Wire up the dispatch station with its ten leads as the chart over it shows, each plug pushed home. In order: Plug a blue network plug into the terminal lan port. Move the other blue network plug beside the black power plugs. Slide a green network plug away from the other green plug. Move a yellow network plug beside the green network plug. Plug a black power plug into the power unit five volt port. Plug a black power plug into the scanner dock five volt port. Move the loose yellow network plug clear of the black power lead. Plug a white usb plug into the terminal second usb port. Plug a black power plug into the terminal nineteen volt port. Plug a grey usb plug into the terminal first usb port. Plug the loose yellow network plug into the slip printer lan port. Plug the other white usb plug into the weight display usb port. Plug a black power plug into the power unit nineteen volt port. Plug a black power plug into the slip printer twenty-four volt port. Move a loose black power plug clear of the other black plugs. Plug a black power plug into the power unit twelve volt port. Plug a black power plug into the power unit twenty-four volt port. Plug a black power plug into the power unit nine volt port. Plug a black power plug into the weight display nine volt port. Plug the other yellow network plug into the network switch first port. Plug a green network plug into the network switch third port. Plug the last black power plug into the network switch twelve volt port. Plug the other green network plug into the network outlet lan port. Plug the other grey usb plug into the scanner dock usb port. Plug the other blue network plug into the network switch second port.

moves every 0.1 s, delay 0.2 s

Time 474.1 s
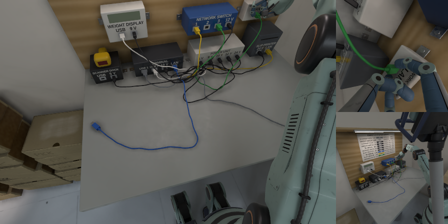C556 R596587432482577561480437575031t500528602i521504642m479504641e575546314 E485556

Ri498506504m501505505
Rm503502503
Ri497501501m505503503
Rm506505503
Rm507507503
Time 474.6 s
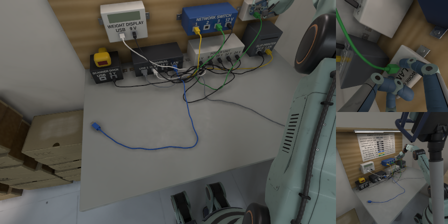C556 R596587432482577561480437575037t500528602i523512646m477510646e575546314 E485556

Rm505509502
R499499500m502511500
R500493493500500500500m498512498
R503488484499502500500m494512497
R506491470495508502500m490505497
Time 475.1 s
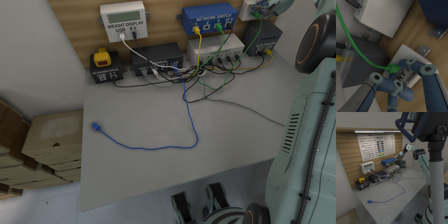C556 R596587431482577561480437575034t500528602i522512646m483513647e575545313 E485556

R509500459490515505500m495495500
R510508453488521505500m500492501
R509514452487524505500m503493502
R509517451487525505500
R510517450487526504500
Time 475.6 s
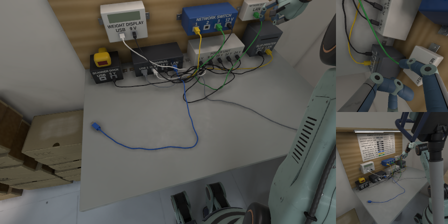C556 R600586412491584554504447584038t500528602i522512646m476515646e570530301 E485556

R511517450488527503500m501499500
R510517449489527502500
R510517450490528501500
R510518450491528500500
R510517451492528498500
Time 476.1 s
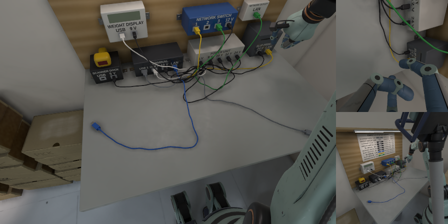C556 R606596384507593537548465580036t500528603i522512646m479513647e563519287 E485556

R510517451493528498500
R510517452494528497500
R510517451495529495500
R510517450496529494500
R510518450497528494500
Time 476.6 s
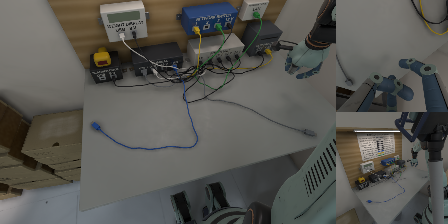C556 R612605357524595518582470549036t500528603i522512646m479513647e557513277 E485556

R511517452498528492500
R511517451499528491500
R509516454500525491500
R508515458501523491500
R507512468501518492500
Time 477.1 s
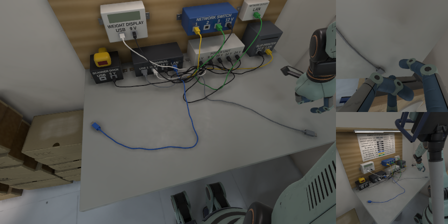C556 R618614330541591499591459504036t500528602i522512646m479513647e553510269 E485556

R505508478500513494500
R503504489
R501501497500502499500
hold
hold
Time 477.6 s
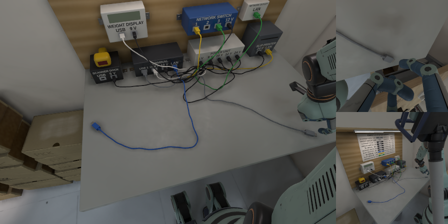C556 R621619317548587490585451482036t500528602i522512646m479513647e552510267 E485556

R500506500500504500500
R500513500500508500500
R500518500500509501500
R501520499500508501500
R501519499500505500500
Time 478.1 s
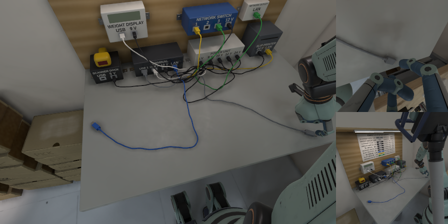C556 R621622317547587486583451475036t500528603i522512646m479513647e553511270 E485556

R500516500
R500509500
hold
hold
hold
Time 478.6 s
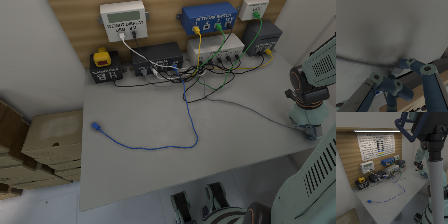C556 R621630316546587483582451470036t500528602i522512646m479513647e557513277 E485556

Ri491496500m508495500
Ri484492496m516491495
Ri484491495m516490494
Ri483490492m517489491
Ri481491490m519490489
Rm519493490
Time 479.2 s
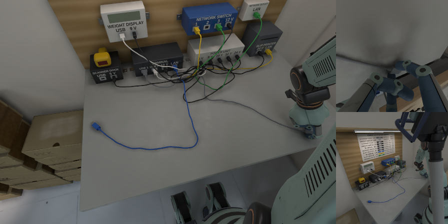C556 R621630316546587483582451470024t500528602i515507646m485506646e557513277 E485556

Ri482495491
Rm519496491
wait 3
R498490501
R495479502499498502500
R485473508499489506500
